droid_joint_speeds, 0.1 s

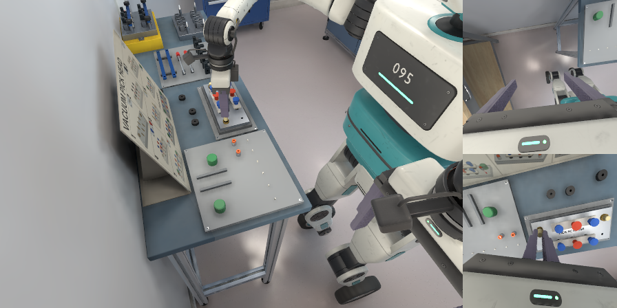R joints 105 64 -108 112 -86 84 -112, 418 -304 65, 0 0 -100, -34 -94 0, 13. L joints 143 61 -115 119 -58 99 -125, 340 275 249, 0 0 -100, 0 -100 0, 128. Torso joints 360. Base. Camera 568 323 653, -16 -60 -78, -95 30 -4

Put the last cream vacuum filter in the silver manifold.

[-0.05, 0.00, -0.02, 0.00, -0.04, -0.04, 0.01, 0.93, 0.00, 0.00, 0.00, 0.00, 0.00, 0.00, 0.00, 0.00, 0.000, 0.000, 0.000, 0.00]
